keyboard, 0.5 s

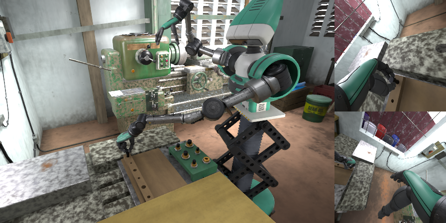R 3 97 1168, 0 100 0, -99 0 -11, 96, tips 15 -12 123, 21 106 124, 4 106 125, -13 107 122, -28 104 102. L -217 608 840, 0 100 -1, 95 0 -32, 11, tips 15 -33 124, 24 -60 125, 6 -59 125, -10 -40 59, -21 -40 54. Base. Camera 683, 0 42 91, 100 1 0

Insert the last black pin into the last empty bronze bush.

L> d64 r38 s8 i1 e7 x11 ring 0 -2 -1 little -1 -1 -2
